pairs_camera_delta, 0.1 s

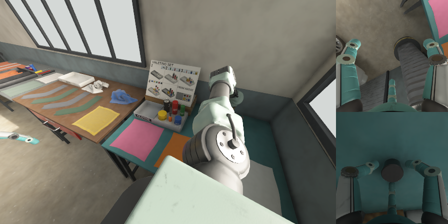R 411 87 850, 0 74 67, -93 25 -28, 68, tips 0 -42 147, 36 21 146, -36 21 147. L -480 143 313, 0 74 67, 50 -58 64, 142, tips 0 82 147, 71 -41 147, -71 -41 147. Base. Head -60 42. Camera 664, 0 -74 -67

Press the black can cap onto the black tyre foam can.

R: position x=+0 y=+4 z=+4 rotation rx=+0.1 ry=+0.0 rz=+0.0 grip=+1 thumb thumb_x=+0 thumb_y=+0 thumb_z=+1 index index_x=+0 index_y=+1 index_z=+1 middle middle_x=+0 middle_y=+0 middle_z=+0 | L: rotation rx=+0.1 ry=+0.0 rz=+0.0 | base forward=+0 left=+0 turn_left=+0.0
